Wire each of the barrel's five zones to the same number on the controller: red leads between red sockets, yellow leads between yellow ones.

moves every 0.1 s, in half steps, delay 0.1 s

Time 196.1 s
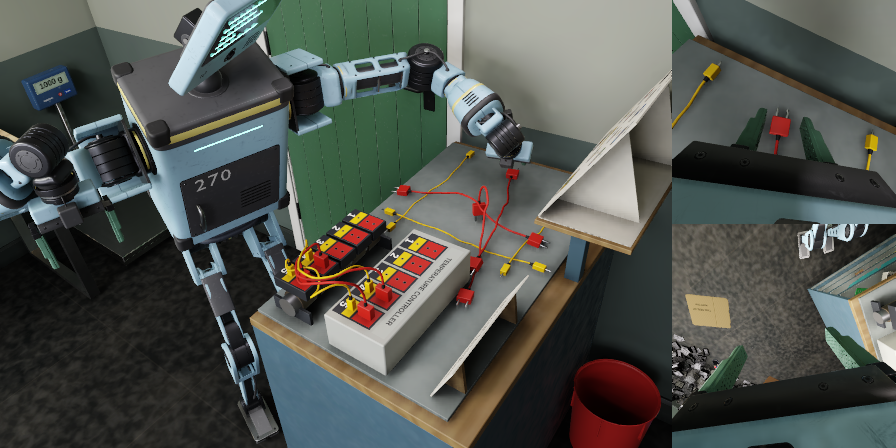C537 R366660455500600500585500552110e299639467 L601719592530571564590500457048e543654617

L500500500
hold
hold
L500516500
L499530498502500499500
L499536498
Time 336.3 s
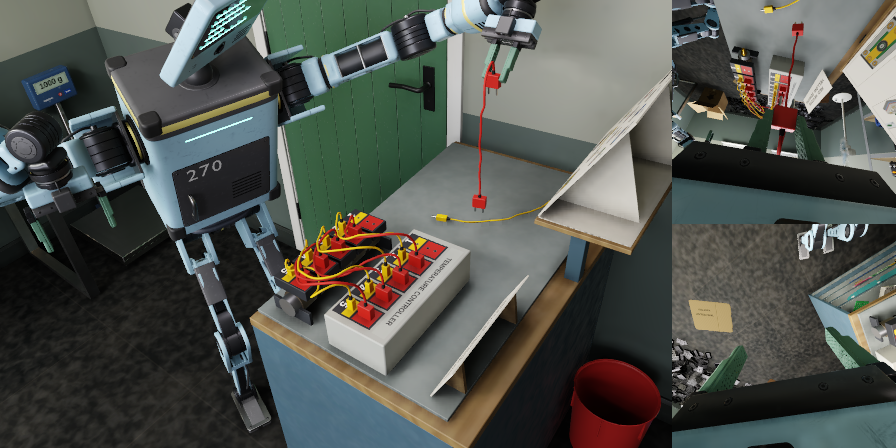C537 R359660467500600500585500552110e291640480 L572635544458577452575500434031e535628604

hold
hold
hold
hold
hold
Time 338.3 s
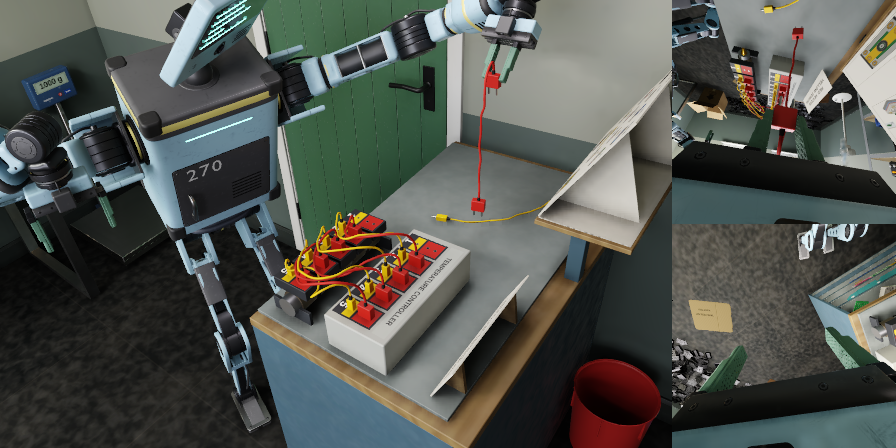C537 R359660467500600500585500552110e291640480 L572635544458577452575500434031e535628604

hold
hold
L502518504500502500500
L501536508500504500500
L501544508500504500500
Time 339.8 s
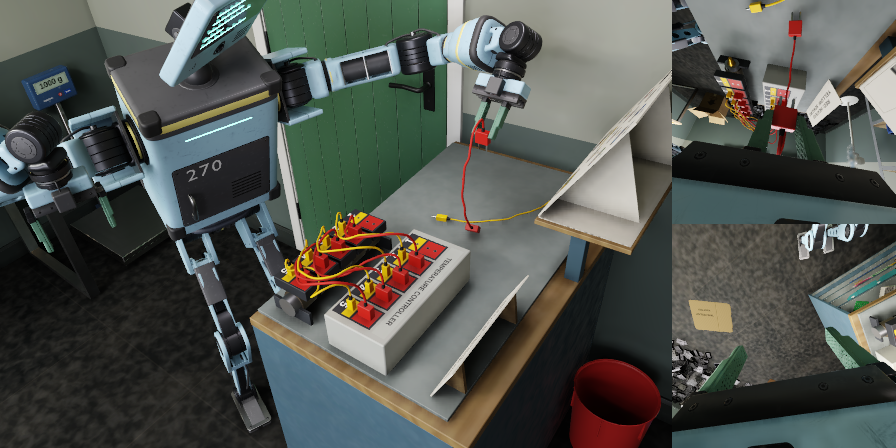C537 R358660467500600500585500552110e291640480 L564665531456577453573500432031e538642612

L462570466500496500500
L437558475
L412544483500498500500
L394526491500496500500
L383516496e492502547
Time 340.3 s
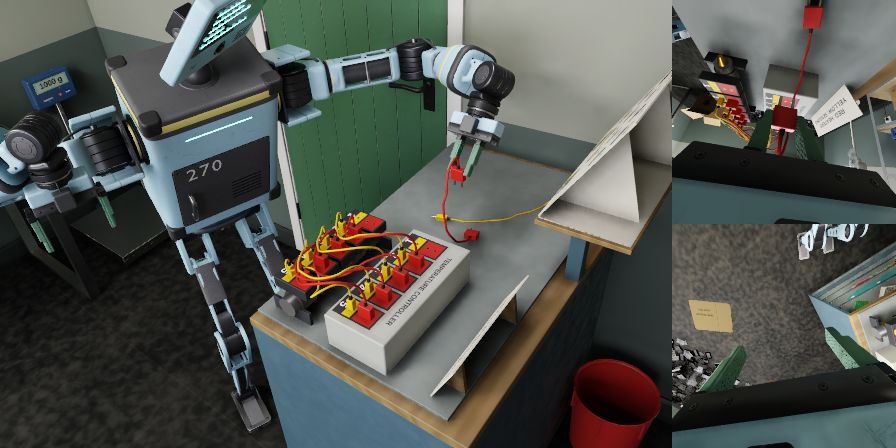C537 R359660467500600500585500552110e291640480 L547681524458577452575500434031e538648618

L379512497498498501500e492498538
L379510497
L380512499501498502500
L384512500
L402516499
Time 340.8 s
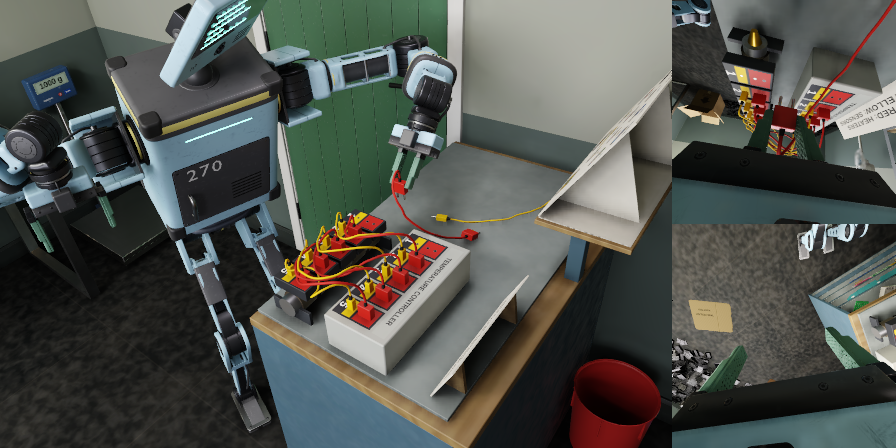C537 R359660467500600500585500552110e291640480 L511685523459577451577500436031e536649627

L423520498500498500500
L450530500
L471538499
L487540499
L498534501
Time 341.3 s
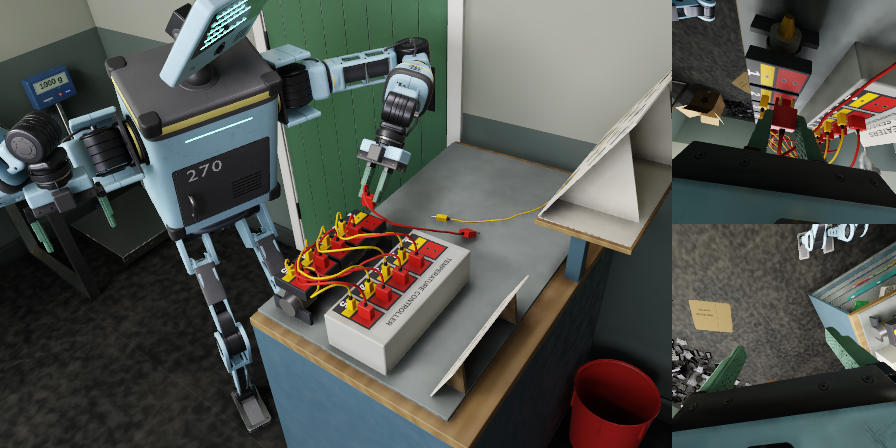C537 R359660467500600500585500552110e291640480 L498694522459577450577500437031e536651625

L501520502
hold
L500500500
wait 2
L501510497499502503500
L501522497499504503500e501500497
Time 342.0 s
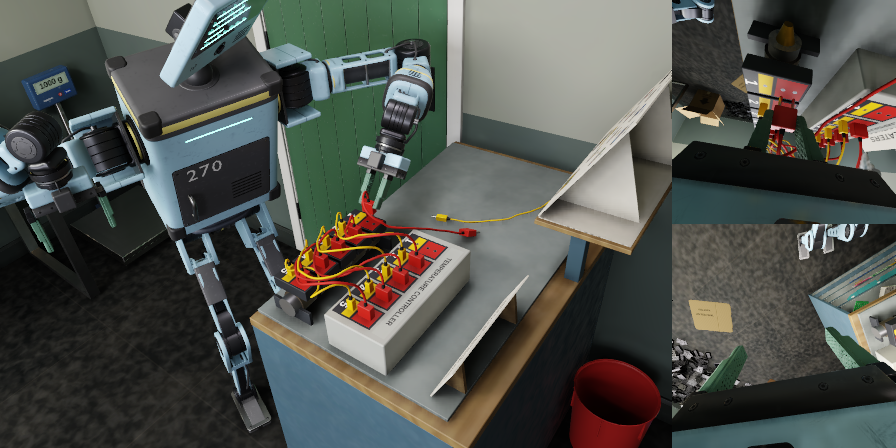C537 R359660467500600500585500552110e291640480 L498696523459577450577500436031e536652625

L499526498e501502497
L501520497e501502497
L500512500
hold
hold
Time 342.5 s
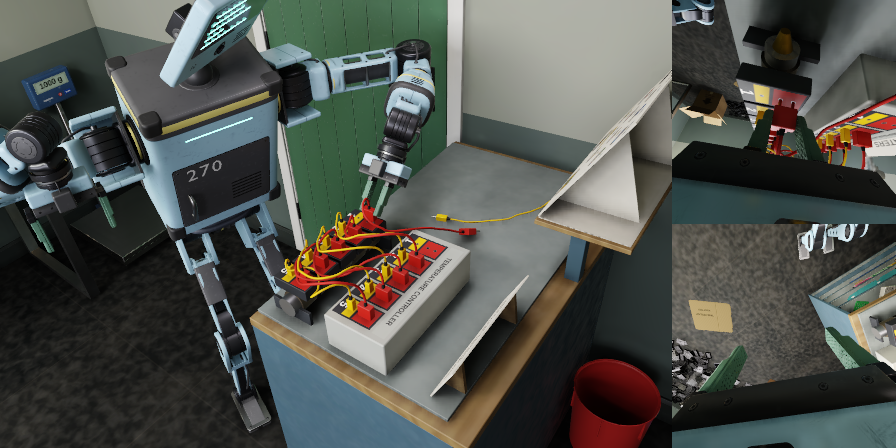C537 R358660467500600500585500552110e291640480 L498701522458576451576500435031e537652624

hold
L500514500
L499524498
L498530496
L496528495502500499500
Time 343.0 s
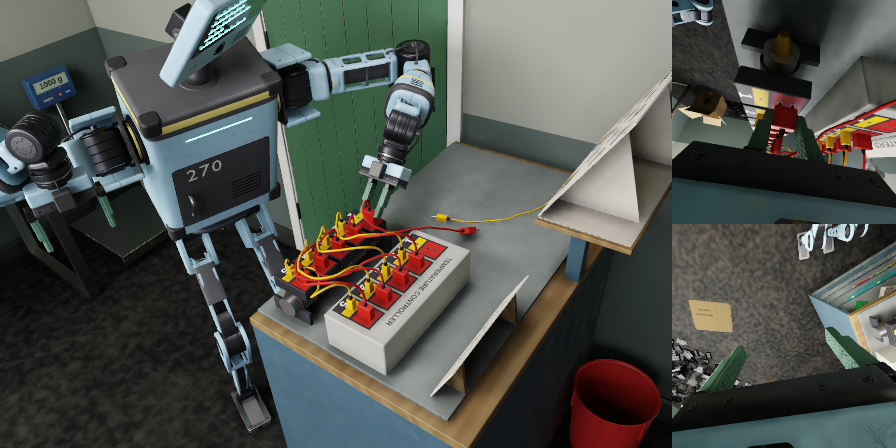C537 R358660468500600500585500552110e291640480 L498703522458576450576500435031e537653624

L495532493504500498500
L495530493
L495530493
hold
hold
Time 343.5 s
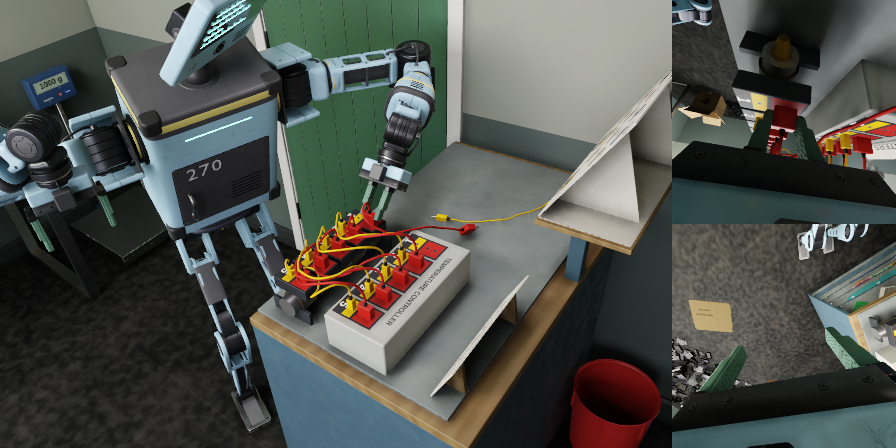C537 R358660468500600500585500553110e291640480 L498704522458576450576500436031e537653624

L497514497
L500500500502502499500
L500498500
hold
L499498498500500500500
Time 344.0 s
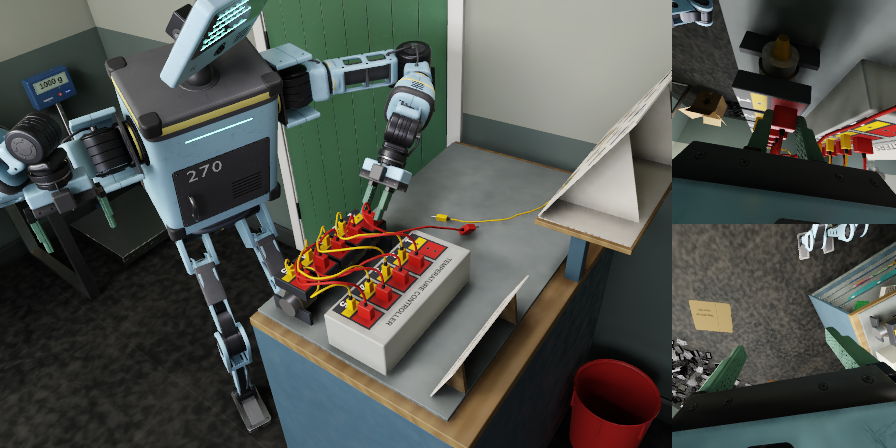C537 R358660467500600500585500552110e291640480 L498704522458576451576500435031e537653624

hold
hold
L500498500500502500511
hold
hold
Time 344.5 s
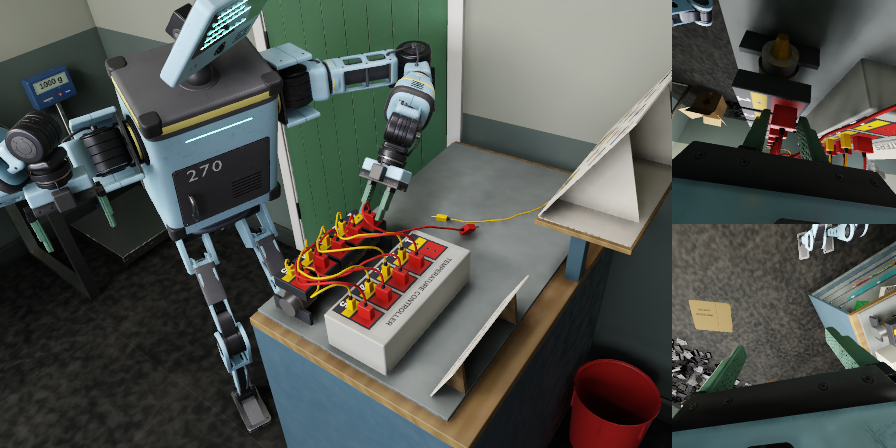C537 R359659467500600500585500552110e291640480 L498704522458576451576500435042e537653624

L500500500501500502500
L505492507
L514476518
L522460525503500497500
L523448527508502492500
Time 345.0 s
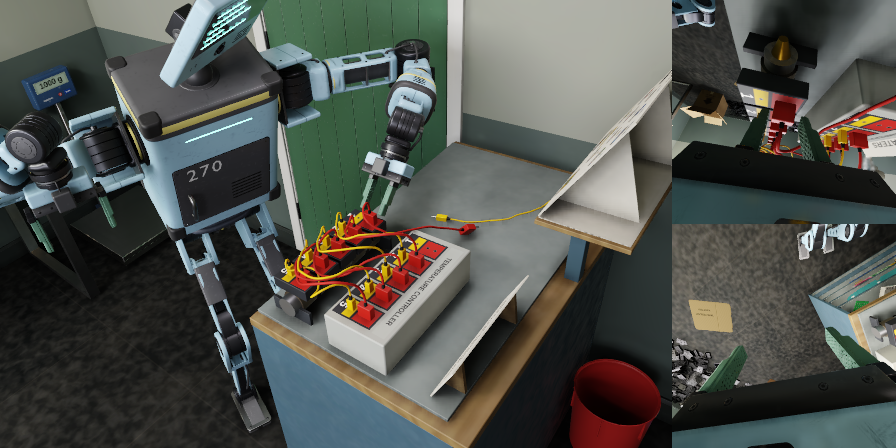C537 R359660467500600500585500552110e291640480 L501699525458577451576501435042e536652628

L524438527516502487500
L524430525525504478500
L521430524530506474506e509462461
L521438519528506475500
L519454514522504480500
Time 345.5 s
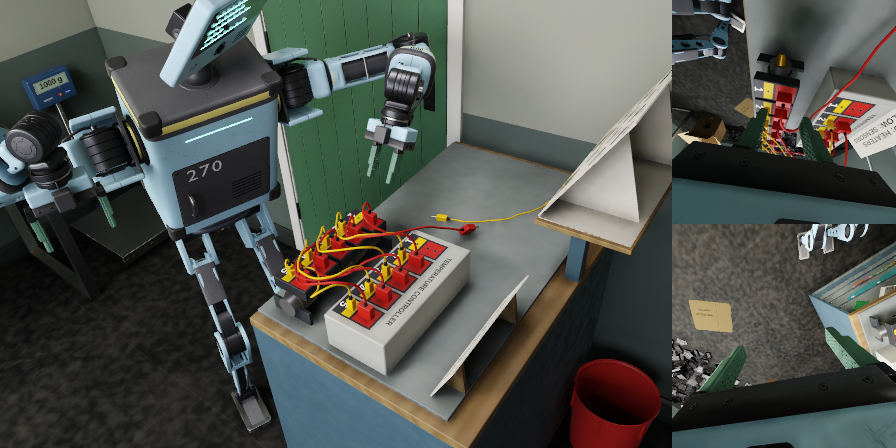C537 R358660467500600500585500552110e291640480 L507681532472592471573501432048e537645622

L518478506517502484500
L523500499515502485500
L532518493515504485500
L545532487520504481500
L562544482528504473500
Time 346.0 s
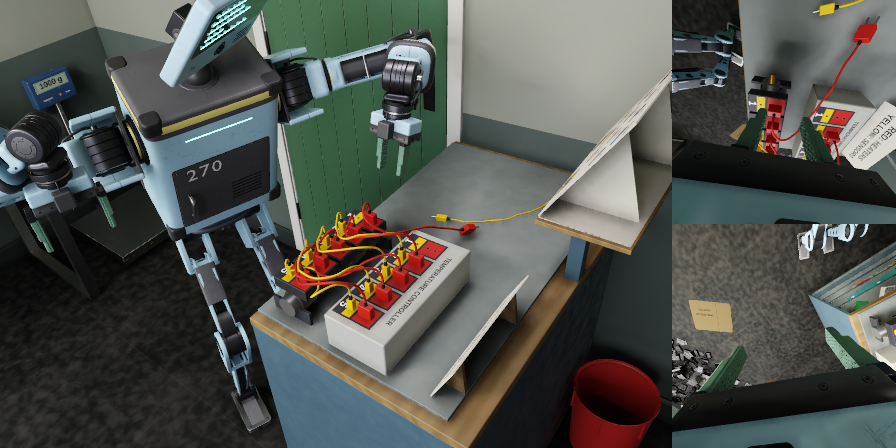C537 R359660467499600500585500552110e291640480 L515681532487598488571501430048e538641612

L572550480532506467500
L577554478533506464500e497490421
L582556478534506462500
L584556477535508459500
L580558479534508462500
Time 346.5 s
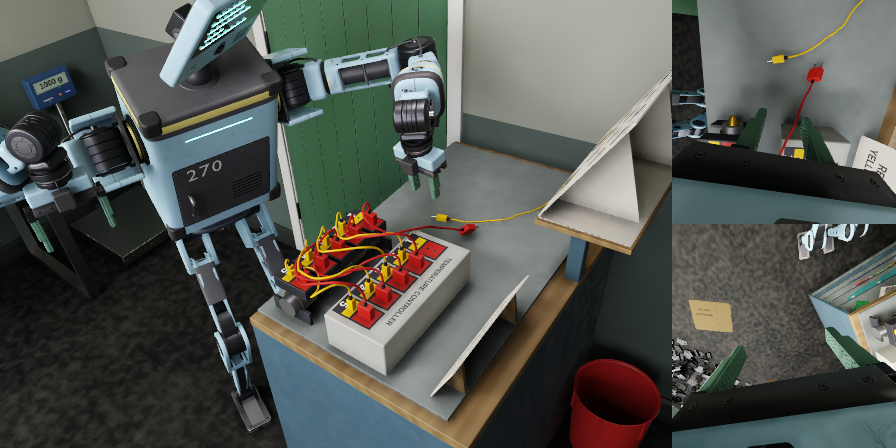C537 R359660467499600500585500552110e291640480 L537696526521596519567501426048e537640591

L576558478530506463500
L560556483522504471500
L539554490515504480500
L522550495508504488500e492516471
L509542496502502495500
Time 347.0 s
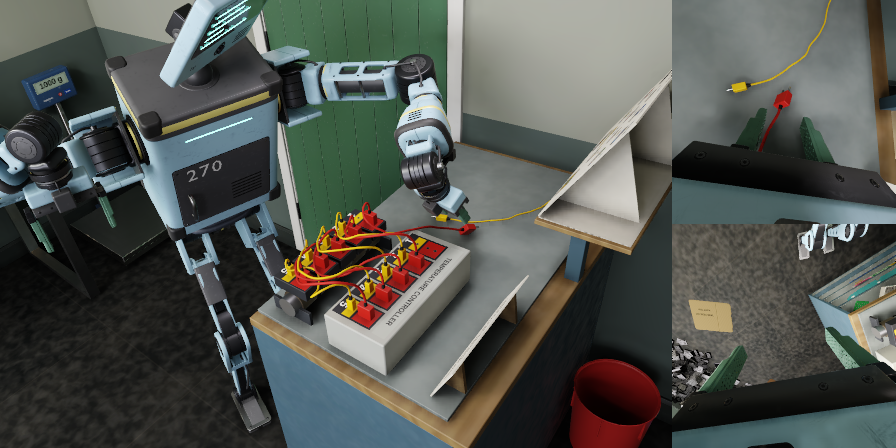C537 R359660467499600500585500552110e291640480 L551711522542583536564501423048e533646577

L502526499
L498512501
L500502500
hold
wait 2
L487488490
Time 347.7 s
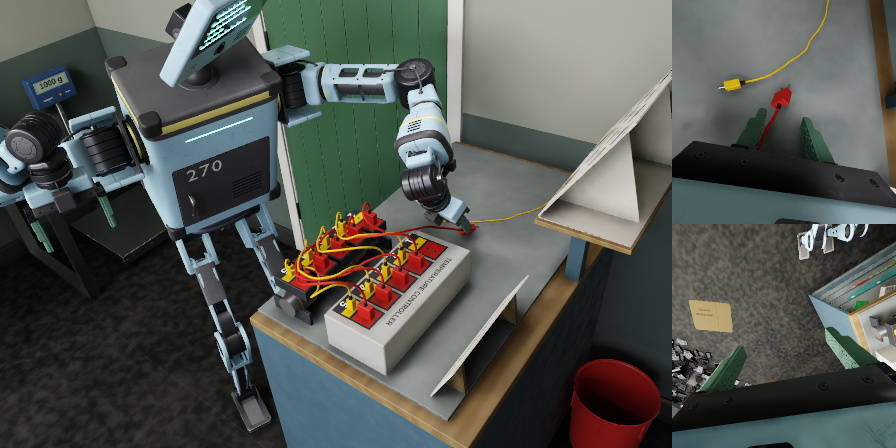C537 R359660467500600500585500552110e291640480 L551715522543583536564500423048e533647576

L473476477
L458462464
L449454457
L450454459e476468458
L455460465e473462457
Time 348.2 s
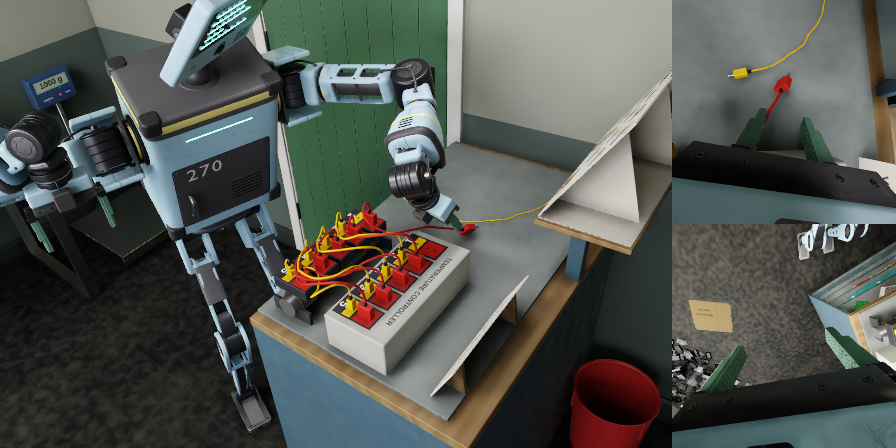C537 R359660467499600500585500552110e291640480 L542707515543583535564500423048e530644569

L467470473e478470470
L477482482
L490490491
hold
hold
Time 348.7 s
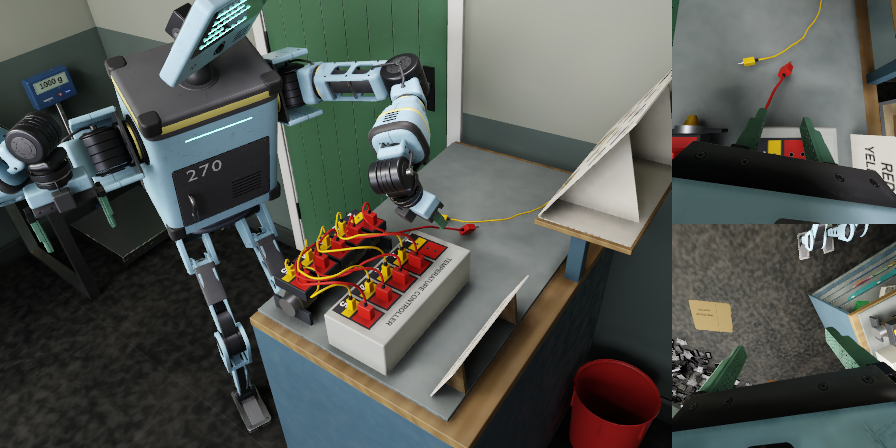C537 R359660467499600500585500552110e291640480 L534700508543583536564500423048e525638562

hold
hold
L503502507491496499495
L509502516480494498500
L516504526465492495500
L517504534456490493500
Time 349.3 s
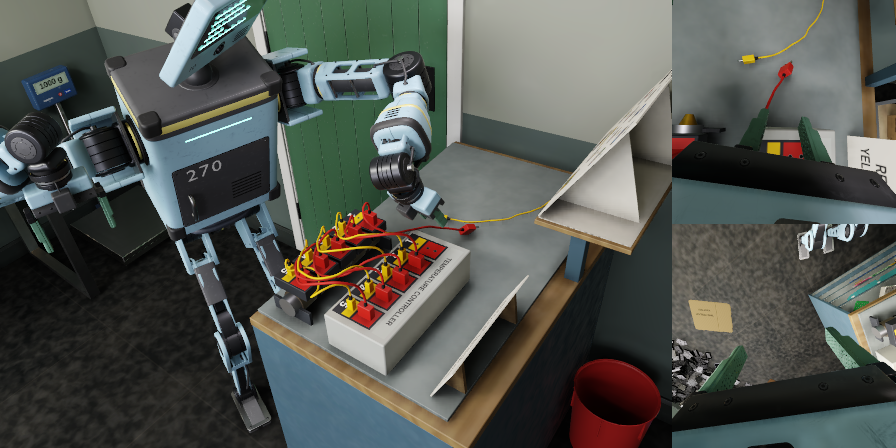C537 R358660467500600501585500552110e291640480 L536700510543586528566491426043e530638571

L519504540449490492500
L523506543445490489500
L523510544444494487500
L524514546447498483500
L527526543458498483500e507530602
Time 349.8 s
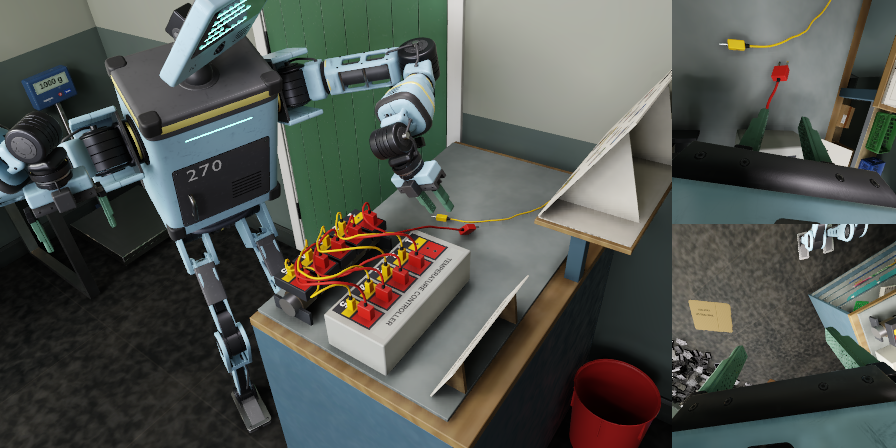C537 R359660467500600501585500552110e291640480 L542702522552584487568450446043e538644604

L529538538468500487500e499528583
L529548531483502492500
L528552525
L523548518500500500500
L518532512
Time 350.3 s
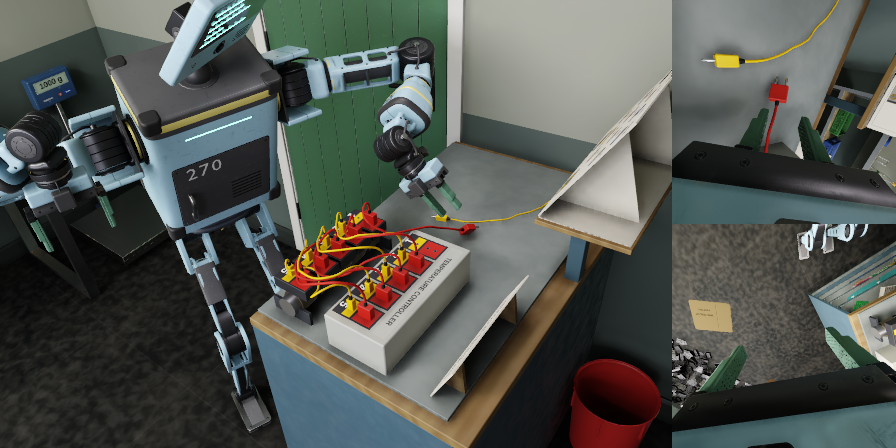C537 R359660467500600501585500552110e291640480 L549714531559576471563435457043e538651618

L509518507
hold
hold
hold
hold
L508512494
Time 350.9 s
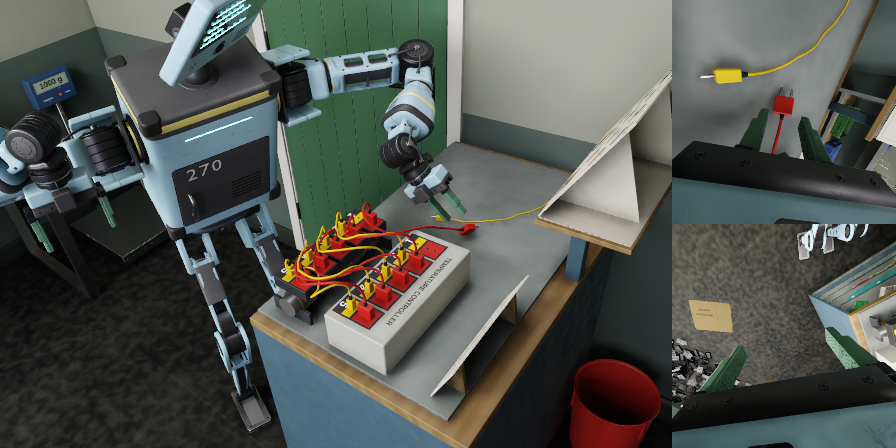C537 R359660467500600500585500552110e291640480 L551717532559576471563435458043e538651619

L518524490
L521530489
L522528491
L518524492
L513518494
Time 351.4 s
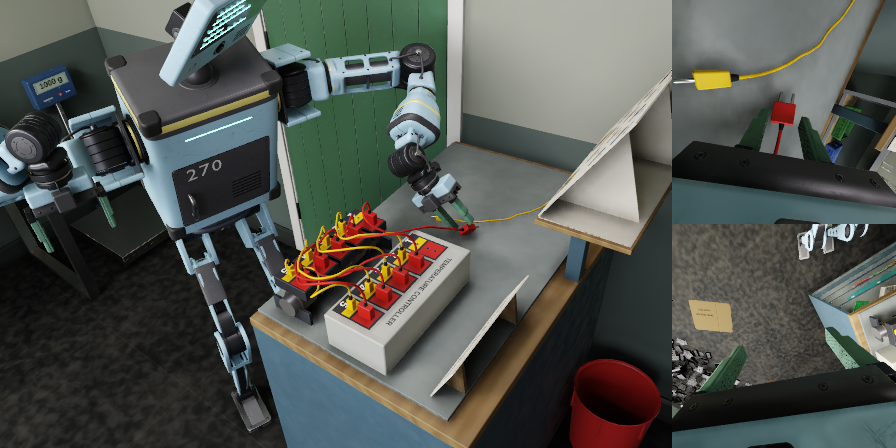C537 R359660467500600500585500552110e291640480 L556724530559576471563435458043e538653616

L507508495
hold
L500500500
L501500502500500500475
hold
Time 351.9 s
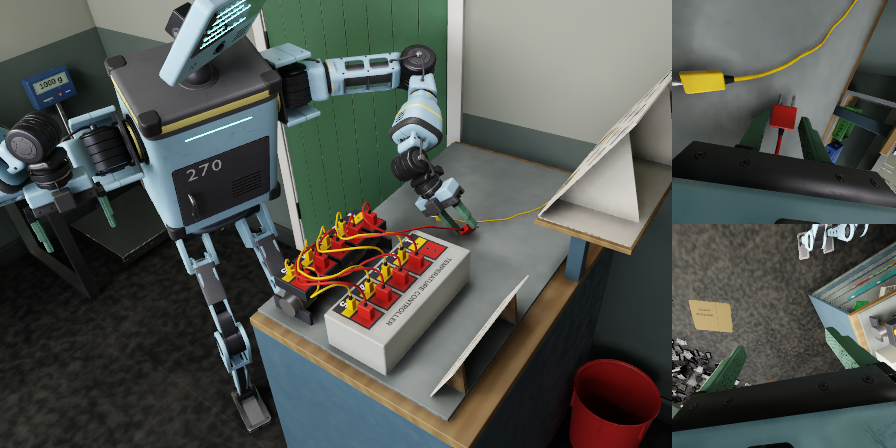C537 R359660467500600500585500552110e291640480 L557725529559576471563435458036e538654615

L500500500
hold
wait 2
L497478499
L497454497498504505500
L495438493496510515500
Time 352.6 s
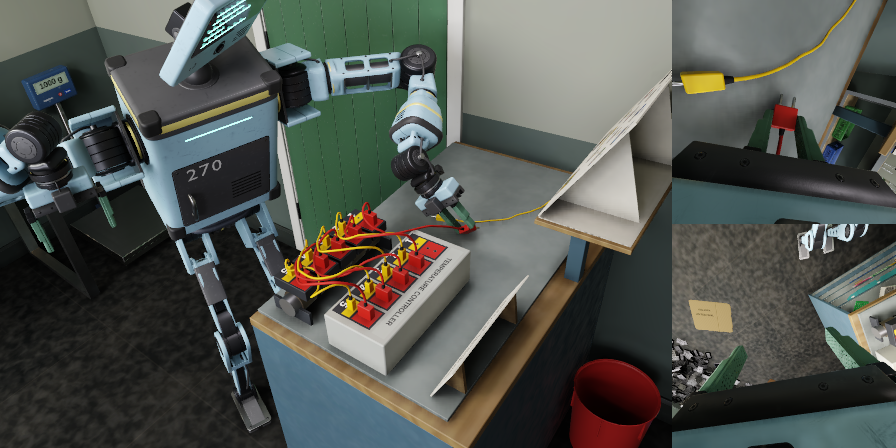C537 R359660467499600500585500552110e291640480 L557722529558576471563435457031e538652617

L493432490494514522500
L489424485493518529500
L486416482492522538500e494476531
L483416475490524541500e495476519
L478424468488522544500
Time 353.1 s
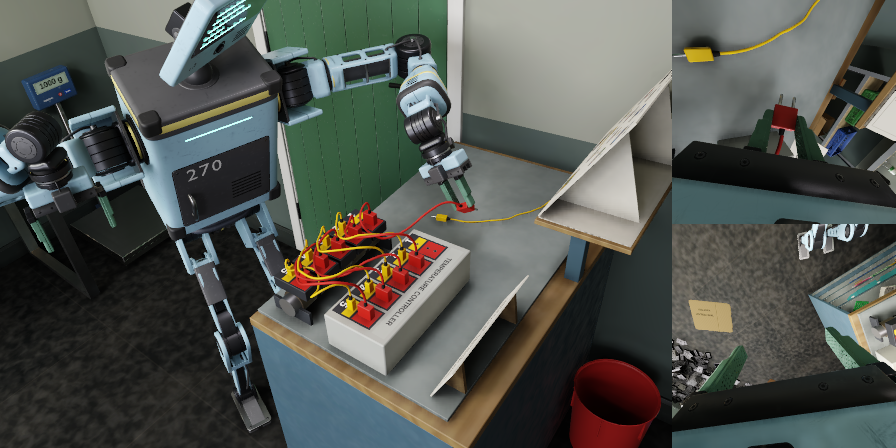C537 R359660467499600501585500552110e291640480 L554701525530586458571451450031e536647625

L469436459487522547500
L461450449486520548500
L452464440486516548500
L447480433487514547500
L445492428487512545500
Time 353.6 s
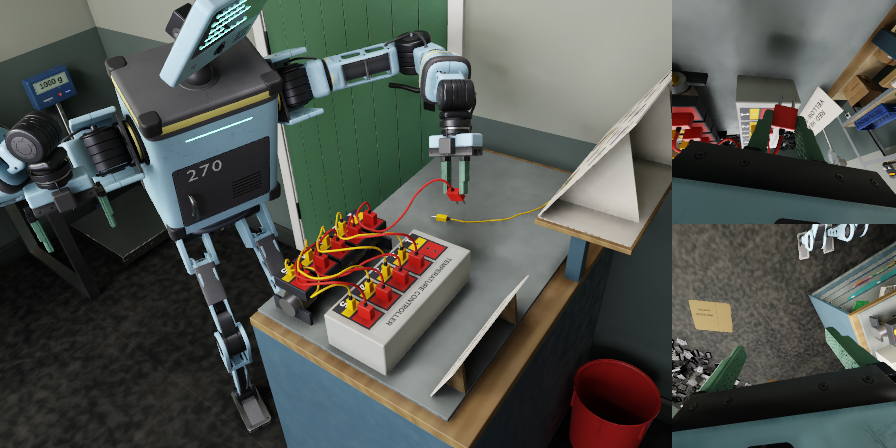C537 R359660467500600500585500552110e291640480 L544687512483582446577477441031e538645615

L446500430486510543500e505510441
L452508438488506538500e503512446
L462514451492504532500
L476526469496502521500
L487536484498500510500
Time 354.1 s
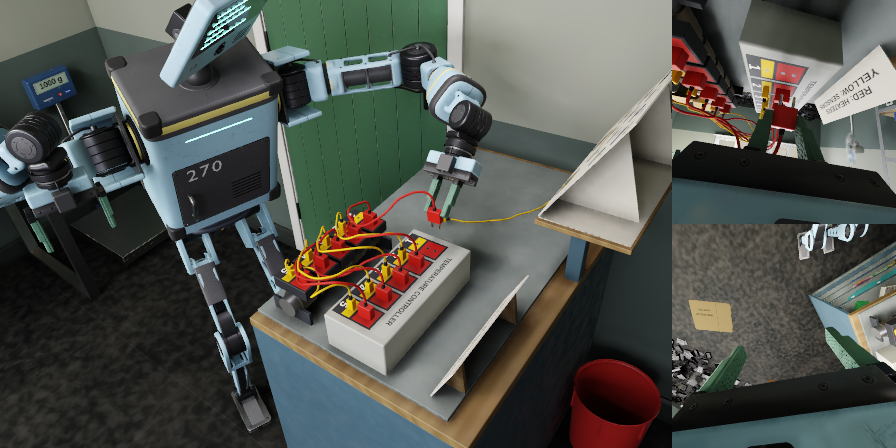C537 R359660467500600500585500552110e291640480 L532689495453565441577498437031e539649602

L495536493497500503500
L497532499
L500518500
hold
hold
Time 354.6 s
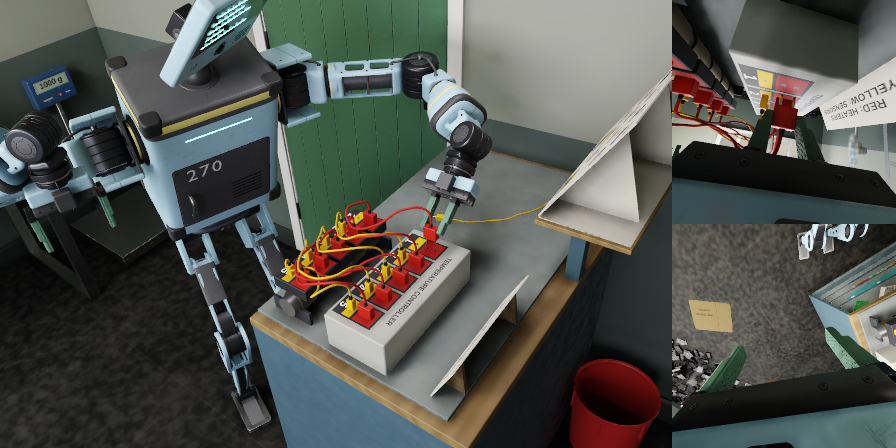C537 R359660467500600500585500552110e291640480 L531696493451563440577499437031e539652601

hold
hold
L500512500504500500500
L499522498507500497500
L499526498506500498500
L500522500
